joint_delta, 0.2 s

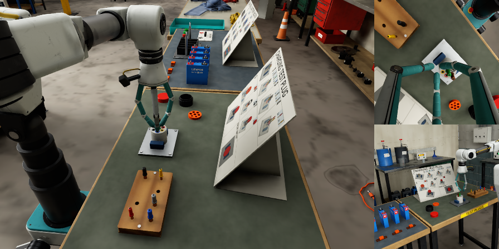R joints 113 36 -100 125 103 -83 -18, 481 -61 104, 0 0 -100, -24 97 0, 16, tips 0 -13 199, 12 8 200, -13 8 199. Torso joints 306. Base. Camera 626 -654 545, -7 80 -59, 100 9 0

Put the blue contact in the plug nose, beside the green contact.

R504592481516489488425501t500500500i501500500m500499500 T502 B500500500
